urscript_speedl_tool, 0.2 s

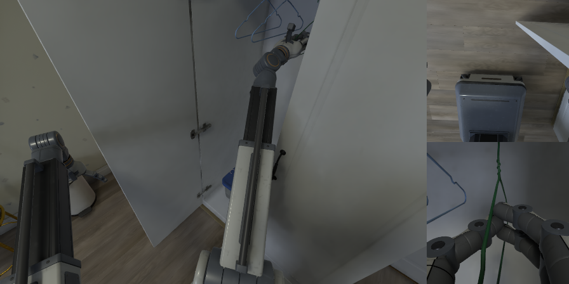R 325 151 770, 65 -20 73, 75 2 -66, 0, tips 0 -3 145, 12 4 146, -12 5 146. L -500 611 418, 0 100 0, 68 0 73, 126, tips 0 75 145, 12 -74 147, -12 -74 147. Camera 1437, 0 65 76, 100 0 0

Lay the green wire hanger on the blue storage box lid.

speedl(in_tool([-0.230, 0.007, -0.048, -0.03, -0.03, -0.04]), a=5) # right
rq_move(254) # right
set_thumb([0.000, 0.000, 0.000]) # right
set_index([0.000, 0.000, 0.000]) # right
set_middle([0.000, 0.000, 0.000]) # right
speedl(in_tool([0.000, 0.000, 0.000, 0.00, 0.00, 0.00]), a=5) # left
rq_move(0) # left
set_thumb([0.000, 0.000, 0.000]) # left
set_index([0.000, 0.000, 0.000]) # left
set_middle([0.000, 0.000, 0.000]) # left
